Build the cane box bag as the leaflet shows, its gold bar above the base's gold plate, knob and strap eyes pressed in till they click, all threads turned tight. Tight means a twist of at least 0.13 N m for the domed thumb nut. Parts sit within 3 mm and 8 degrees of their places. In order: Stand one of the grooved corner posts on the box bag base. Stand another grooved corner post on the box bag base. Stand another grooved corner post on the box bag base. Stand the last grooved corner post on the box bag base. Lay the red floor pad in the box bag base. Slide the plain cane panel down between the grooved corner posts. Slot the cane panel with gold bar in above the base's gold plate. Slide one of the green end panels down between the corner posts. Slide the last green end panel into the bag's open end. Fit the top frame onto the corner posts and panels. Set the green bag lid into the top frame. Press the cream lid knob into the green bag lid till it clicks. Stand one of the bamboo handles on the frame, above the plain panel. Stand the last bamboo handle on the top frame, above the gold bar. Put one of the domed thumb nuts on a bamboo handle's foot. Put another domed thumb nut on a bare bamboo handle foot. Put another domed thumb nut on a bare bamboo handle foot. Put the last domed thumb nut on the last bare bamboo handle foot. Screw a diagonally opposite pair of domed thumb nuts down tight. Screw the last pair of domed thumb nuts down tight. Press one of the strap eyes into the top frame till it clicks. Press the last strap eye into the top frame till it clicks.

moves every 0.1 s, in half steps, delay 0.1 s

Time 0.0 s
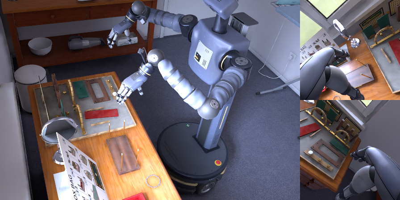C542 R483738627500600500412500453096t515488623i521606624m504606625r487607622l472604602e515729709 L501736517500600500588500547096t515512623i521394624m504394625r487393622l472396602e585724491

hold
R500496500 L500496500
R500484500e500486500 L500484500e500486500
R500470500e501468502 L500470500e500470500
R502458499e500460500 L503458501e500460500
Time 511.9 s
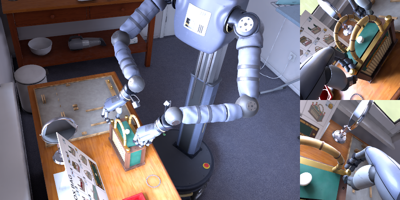C542 R483765506500600501409500459018t515531625i524563626m506564625r490541557l478541552e480705595 L520765473501600500599499517017t516469624i524437626m506438625r490459557l478458551e623714488

R500500500499402498500l500499503 L498500501498410501500i500499500m500499500r500500503l500500502
R499500498497418499500r500500503l501497504e458458540 L498502501499406498500t499501500m500498500r500501504l501502505
R500498500497436499500r500500502l501498503 L498502501499402498500l500501503
R500498500499462498500r500500502l501499503 L501500502497430499500r500500505l501502505
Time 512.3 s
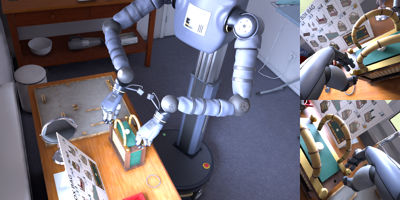C542 R483765506499600500453500412022t515529625i524565626m506565625r490540563l479539556e470697604 L520765473500600501565500576019t516470624i524436626m506436625r490460560l479460555e614724503

R500500500499486498500r500500502 L502500504497470499500r500500504l501502503
Rr500500502 Lt499501501m500500501r500499503l501501503
Rl500501501 L502502499r500500502
hold
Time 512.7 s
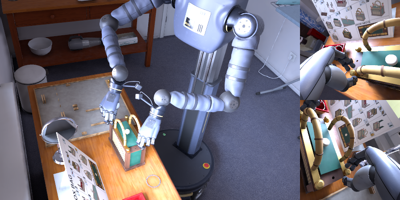C542 R483765506500600500464500407022t515528625i524565626m506565625r490540565l479538558e469696604 L520765473500600500546500589021t515471625i524436626m506435625r490459565l479461559e612726506

Ll500500501
Rl500500501
L496502502
L498502501
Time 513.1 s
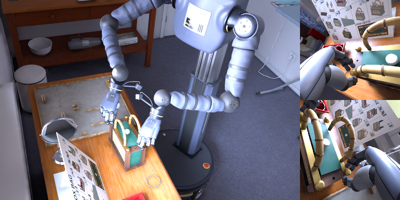C542 R483765506500600500464500407022t515528625i524565626m506565625r490540566l479539559e470696604 L520765473500600500546500589021t515471625i524436626m506435626r490460566l479461560e611726507

hold
hold
hold
R500500500500498500500t500506500i500494500m500495500 L500500500500498500500t500493500i499506500m500506500
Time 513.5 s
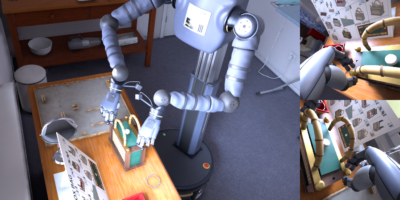C542 R483765506500600500463500407022t515528625i524565626m506565625r490540566l479539560e470696604 L520765473500600500546500589021t515471625i524436626m506435626r490460566l479461560e611726507

hold
Rt499505500i500494500m500495500 Lt500493499i500506499m500506499
Ri500495500m500495500 Lt500499499i500506499m500506499
Rt500503499i499497499m500499499 Lt500494498i500502499m500502499
R500500500500504500500t501508497i499496498m500497498r500500499l500500499 L500498500500508500500t501489497i499503499m500503498r500500499l500500499
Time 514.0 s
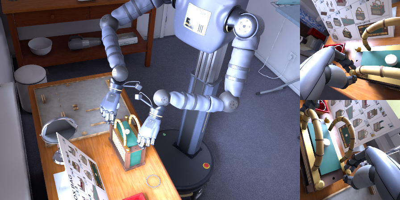C542 R483765506500600500464500407012t515533625i524559626m506560626r490540566l479539560e469695604 L520765473500600500545500589011t515468625i524442626m506442626r490460566l479461560e611726507

R501500502500522500500t501512496i499495497m500496497r500500497l501500497 L501498502502544499500t501484496i499504499m500504498r500500497l501500497
R500498500500544500500t501512496i499494498m500495498 L500500500502580499500i499505498
R502498499500568500500r500500497l501501497e529534472 L502498499500594500500t501487496i499507498m500505498r500500497l501499497
R503498497500584500500r500500497 L502498499501592502500m499506497r500500497l501500497
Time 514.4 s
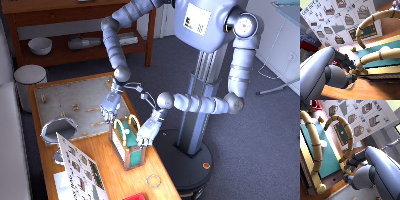C542 R483765506500600500444500417010t515535624i524559625m507560625r491540563l479539557e473701601 L520765473501600500577499564009t515465625i524441626m507441626r490460563l479461557e619721497

R501498497501596502500m499494498l500500498 L502500499501592502500l500500498
R499498498501604502500t502511497r500500497l500500498e565534429 L502500499501592502500r500500497l500500498
R500498500500604500500 L502498499503590501500
R502498499501598502500t503511497r500501497l500501498 L501498497503586501500i498507497r500499497l500499498
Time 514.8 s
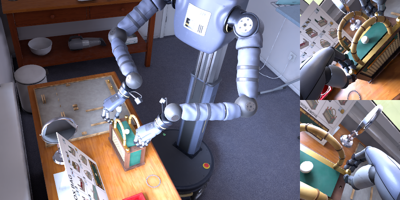C542 R483765506500600500403500476010t515534624i524559625m506560625r491540560l479540554e486708588 L520765473501600499600499501008t516465625i525441626m506442625r490460559l479461554e621709483

R503498501503564501500 L500498500501556502500
R503498501503524501500
R501498502500504500500t501511497r499501499l500501498 L499498503500504500500r499499499l500499499
hold
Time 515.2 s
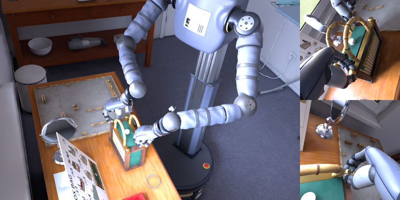C542 R483765506500600500401500515010t516535624i524559625m506559625r491541557l479541552e493710581 L520765472500600500595500469008t516465625i524441625m506442625r490459557l479460552e618707481

hold
Rr500501499 L501498502t500488496r500499499l500499499
hold
R500498500
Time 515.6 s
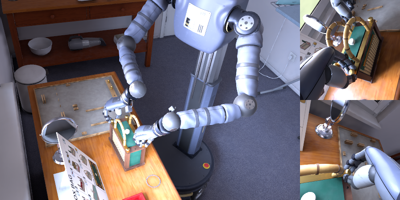C542 R483765506500600500401500514009t516535624i524559626m506559625r490542556l478541551e493710581 L520765473500600500595500469008t515465625i524441625m506442625r490458556l478458551e618707481

R500496500
Rt500509497m500496498r500501499
Rt500507498i499496499m500497499
Rr500501500
hold
Rt500504499i499498499m500498499 Lt500493498i499504499m500503499
R500498500t500501500i500499500m500499500 Lt500499500i500501500m500501500
R500498500500480500500t500499500i500501500m500501500e481494512 L501498502500484500500t500501500i500499500m500499500
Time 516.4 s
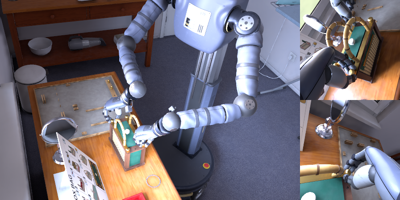C542 R483765506500600500401500514011t515534625i524559626m506560626r490543556l478542551e493710581 L520765473500600500595500469009t515465625i524441626m505442625r490458556l478458551e618707481

R500498500500440500500t500498500i500503500m500503500 L501498502500450500500t500502500i500497500m500497500e522530525
R499498503500410500500t500496500i500504500m500504500 L501500502500422500500t500503500i500496500m500496500e527548547
R500500504500398500500t500496500i500505500m500504500r500499501l500499501 L502500504500410500500t500505500i500495500m500495500r500501502l500501501
R500500504499398498500m500502500r500498504l500499503 L501498502499408498500r500501504l500502504
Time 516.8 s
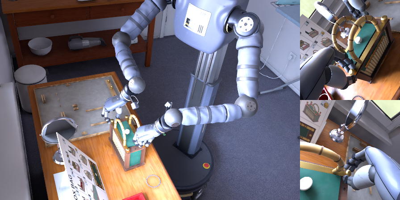C542 R483765506500600501406500466018t515530625i524562626m506564626r490543556l478541551e481706593 L520765473500600501600500510016t515468625i524437626m505438625r490458556l478458551e622715489

R501502502499402498500l501498506e441458560 L497500499497408499500i500497500m501498500l501503504
R500500500499412498500r500497504 L497502497497408499500r500501506l501501505
R497500499499428498500r500499505l500500503 L499502498497404499500i499500500
R498500501499450498500l500500503 L500500500497414499500r500501504l500500503
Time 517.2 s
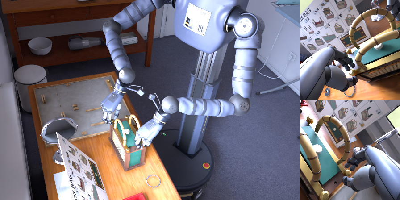C542 R483765506499600501449500414022t515528625i524565626m506565626r490540561l479539557e471697603 L520765473500600501571500571022t515472625i524434625m506435625r490460562l478461556e615725504

Rr500501503l500500502 L501500502497452499500i500501500r500500502
R500500500499494498500r500500502 L503500501499486498500r500500502l500500502
Rl500500501
Ll501500501
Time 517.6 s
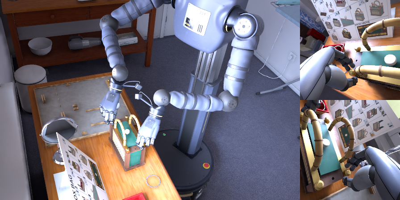C542 R482765506500600500464500407022t515528625i524565626m506565626r490540565l479539559e470696604 L520765473500600500546500589022t515472625i524435625m506435625r490460565l478461559e611727508

hold
hold
R501502502
R501502502
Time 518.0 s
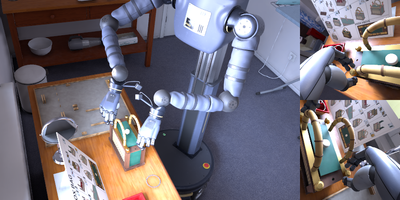C542 R483765506500600500464500407022t515528625i524565626m506565626r490540566l478539559e470696604 L520765473500600500546500589021t515472625i524435625m506435625r490460566l479461560e611727508

L500500500
hold
hold
Rt500504500i500496500m500496500 Lt500496500i500503500m500503500
